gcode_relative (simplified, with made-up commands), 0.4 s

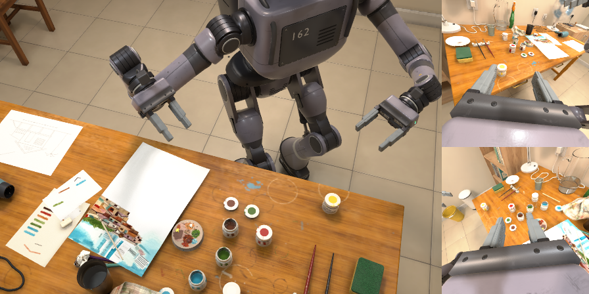R 320 -510 298, 82 25 -52, 28 -96 -3, 46. L 492 -24 177, 13 -94 -30, -99 -15 2, 75. Camera 936 -654 1055, -55 23 -80, 44 90 -4

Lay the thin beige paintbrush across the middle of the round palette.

T1 G91 G1 X-4.9 Y-75.4 Z-58.3 A-1.4 B3.7 C-2.8 S32.0
T2 G91 G1 X30.9 Y-62.1 Z-55.9 A1.1 B0.1 C6.1 S75.0
